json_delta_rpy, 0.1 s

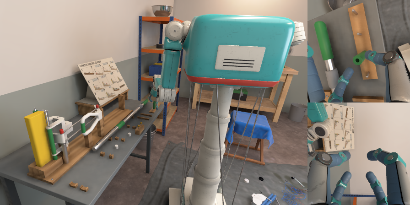R 309 124 433, 3 100 -3, 71 0 70, 42, tips 0 -28 123, 28 0 123, 0 28 123, -28 0 123. L 372 387 79, 40 12 -91, 28 -96 0, 32, tips 0 23 123, 96 0 109, 0 -23 123, -96 0 109. Base. Camera -920 295 584, 93 7 -37, 9 -99 4

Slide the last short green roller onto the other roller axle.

{"left": {"position": {"x": 1.8, "y": 0.1, "z": -3.5}}}
